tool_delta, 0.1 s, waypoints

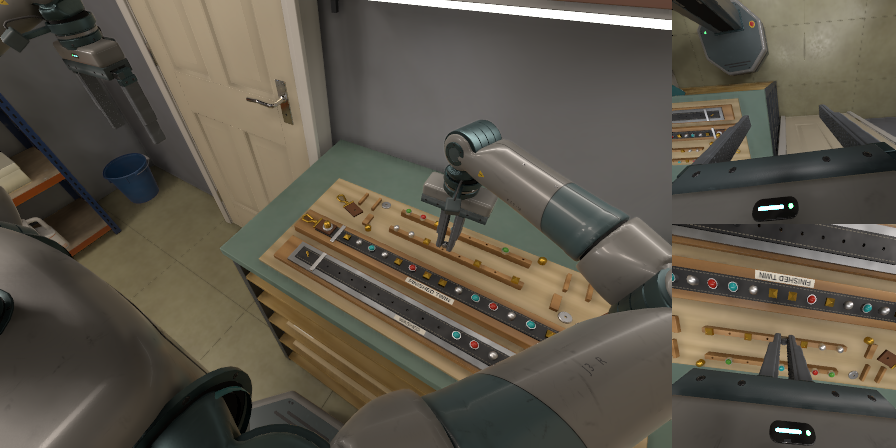R 199 590 456, 0 100 0, -82 0 57, 13. L -442 333 594, 0 100 -1, -86 0 51, 128. Base. Camera 666, -6 74 67, 100 8 0

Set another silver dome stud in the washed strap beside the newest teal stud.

R597464489500500499488 L500499499500500500500 B500500500
